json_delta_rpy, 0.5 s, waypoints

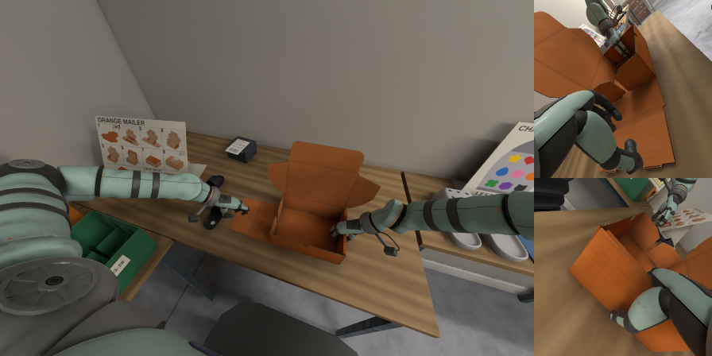R 447 -100 834, 0 0 -100, -2 100 0, 3, tips 13 32 103, 18 47 104, 4 48 104. L 399 259 874, 6 -11 -99, -45 88 -12, 20, tips 13 -17 91, 14 -62 91, 5 -37 62. Base. Camera 109 29 1424, 65 25 -71, 33 -94 -2

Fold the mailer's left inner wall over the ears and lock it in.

{"right": {"position": {"x": 0.0, "y": 0.9, "z": -5.3}, "rotation": {"roll": -0.1, "pitch": 0.2, "yaw": 0.1}, "grip": 0.00, "thumb": {"thumb_x": 4.0, "thumb_y": 30.3, "thumb_z": -17.3}, "index": {"index_x": -1.9, "index_y": -20.4, "index_z": -10.4}, "middle": {"middle_x": -0.1, "middle_y": -7.3, "middle_z": -3.4}}, "left": {"position": {"x": -0.9, "y": 25.0, "z": -39.6}, "rotation": {"roll": 0.1, "pitch": 0.2, "yaw": 0.1}, "thumb": {"thumb_x": 0.5, "thumb_y": 0.1, "thumb_z": 0.0}, "index": {"index_x": 0.0, "index_y": -0.1, "index_z": 0.0}, "middle": {"middle_x": 0.0, "middle_y": -0.5, "middle_z": -0.5}}, "base": {"forward": 0.0, "left": -0.1, "turn_left": 0.0}}
